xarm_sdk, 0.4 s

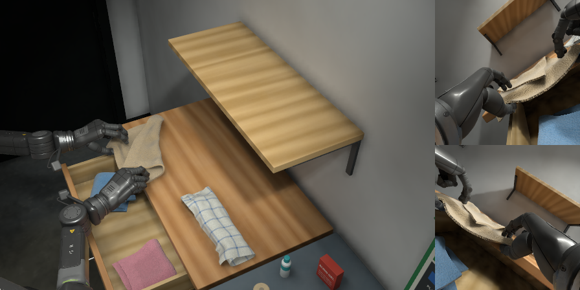R 559 3 791, 74 28 -62, 58 21 79, 18, tips 15 27 124, 24 59 126, 6 62 125, -10 41 66, -22 39 60. L 554 176 791, 75 -12 -65, -65 9 -76, 38, tips 15 -19 124, 24 -70 125, 6 -73 125, -10 -40 66, -22 -39 59. Base. Camera 348 -911 1771, 32 66 -68, 89 -45 -1
right.set_servo_cartesian([559.0, 2.9, 790.7, 128.0, -0.1, 110.5])
right.set_gripper_position(161)
right.move_thumb(15.2, 27.4, 124.4)
right.move_index(23.7, 58.6, 125.6)
right.move_middle(6.5, 62.5, 125.4)
right.move_ring(-9.9, 40.5, 65.9)
right.move_little(-21.6, 38.9, 59.8)
left.set_servo_cartesian([554.5, 175.9, 790.7, -130.9, -0.5, -98.5])
left.set_gripper_position(333)
left.move_thumb(15.1, -18.8, 124.3)
left.move_index(24.1, -70.1, 124.9)
left.move_middle(6.1, -72.6, 125.2)
left.move_ring(-10.2, -40.4, 66.1)
left.move_little(-21.7, -38.8, 59.5)
base.move(0.0, 0.0, 0.0)

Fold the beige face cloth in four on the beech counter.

right.set_servo_cartesian([555.6, 1.3, 790.2, 127.7, 0.2, 110.0])
right.set_gripper_position(0)
right.move_thumb(15.3, 35.1, 124.3)
right.move_index(23.8, 48.4, 125.3)
right.move_middle(6.5, 54.4, 125.4)
right.move_ring(-9.9, 40.5, 65.2)
right.move_little(-21.3, 38.9, 59.8)
left.set_servo_cartesian([549.2, 180.1, 791.8, -130.2, -0.4, -99.8])
left.set_gripper_position(229)
left.move_thumb(15.1, -25.0, 124.3)
left.move_index(24.1, -65.0, 124.9)
left.move_middle(6.0, -64.5, 125.2)
left.move_ring(-10.3, -40.8, 66.1)
left.move_little(-21.4, -38.7, 59.4)
